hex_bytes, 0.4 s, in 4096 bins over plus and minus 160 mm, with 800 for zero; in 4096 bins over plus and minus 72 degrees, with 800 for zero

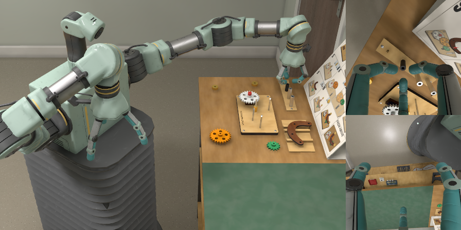R -163 852 968, 0 100 0, 59 0 81, 142, tips 0 -82 147, 71 41 147, -71 41 147. L 441 1115 1593, 0 100 0, 93 0 -36, 26, tips 0 21 133, 18 -10 132, -18 -11 133. Base. Camera 1163, 0 63 78, 100 1 0

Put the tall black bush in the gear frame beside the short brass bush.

8008008008008008000008008008008008008008008008007FA7E68A3800800800DC58007BF8007D8819801831813801800800800
